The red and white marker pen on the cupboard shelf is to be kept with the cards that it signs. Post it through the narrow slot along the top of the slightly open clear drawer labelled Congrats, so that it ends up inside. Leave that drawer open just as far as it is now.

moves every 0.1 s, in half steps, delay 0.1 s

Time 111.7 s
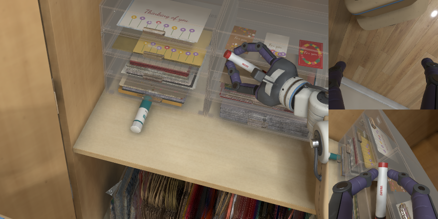C547 R547674449443520579546428552015t500483646i500515646e581698354 L382887281496600508528509405126t500574646i500426647e395771244

Rt500494500i500507500
Rt500496500
Rt500499500i500503500
hold
hold
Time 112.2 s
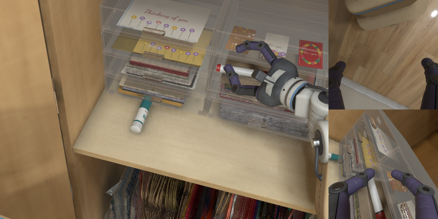C547 R547675449442520579546428552027t500478646i500521646e581698354 L382887281496600508528509405126t500574646i500426647e395771244

hold
hold
R496496495
R492490482
R487486462499502497500t500495499i500506500
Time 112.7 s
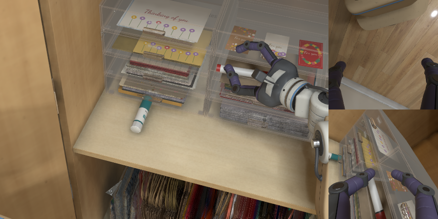C547 R546674448442520579547428552027t500478646i500521646e581699353 L382887282496600508528509405126t500574646i500426647e395771244

R484484452498506496500t500490499i500510500
R483486446497512494500t500491500
R479490440494520490500
R478494434492526486500
R477494436490526485500i500501500
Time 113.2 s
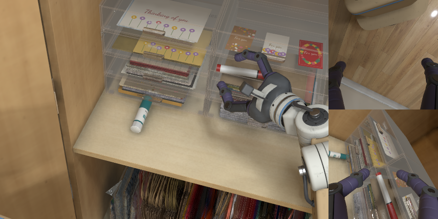C547 R543672435454526585548427548046t500468646i500531647e582698345 L382887281496600508528509405126t500574646i500426647e395771244

R478494441489524487500
R484496456492518491500
R488498472495512493500
R493498489
hold
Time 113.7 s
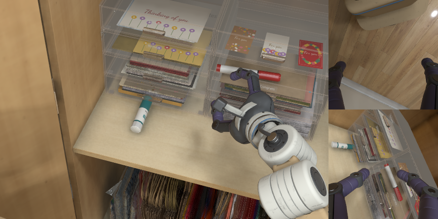C547 R539672423473535590550425544047t500468646i500531647e579688334 L382887281496600508528509405126t500574646i500426647e395771244

hold
R497496501
R496496500500500500500
hold
hold
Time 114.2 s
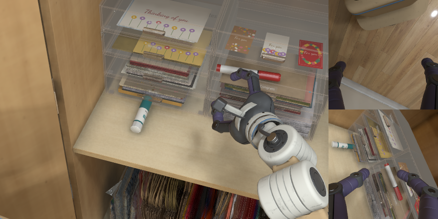C547 R539671423473535589550426545047t500468646i500531647e578688333 L383887281496600508528509405126t500574646i500426647e395770244

hold
hold
hold
hold
hold
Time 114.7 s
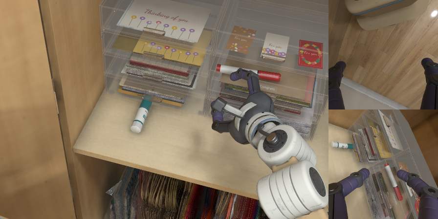C547 R539671423473535589550426545047t500468646i500531647e578688333 L382887281496600508528509405126t500574646i500426647e395770244

hold
hold
